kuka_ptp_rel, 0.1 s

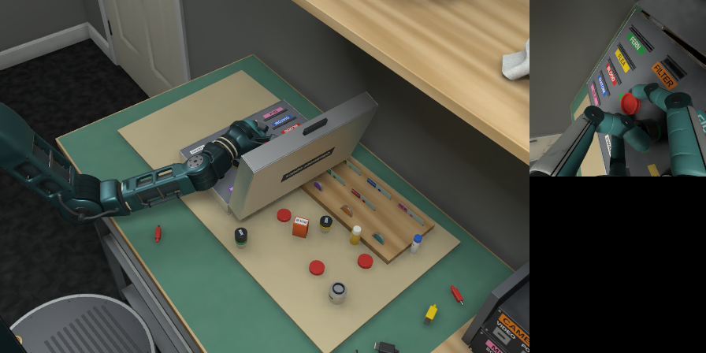R joints 32 17 88 84 -38 104, 649 -185 944, 84 9 -53, -52 -5 -85, 43, tips 0 27 102, 27 15 153, -27 15 152. Torso joints 652. Base. Camera -47 -887 1900, 47 48 -75, 73 -69 1

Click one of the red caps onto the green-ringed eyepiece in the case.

PTP_REL {A1 -0.21, A2 0.29, A3 -1.26, A4 1.15, A5 0.27, A6 -1.52}
GRIP(43.0)
SET_thumb({thumb_x 0.0, thumb_y -1.0, thumb_z -1.7})
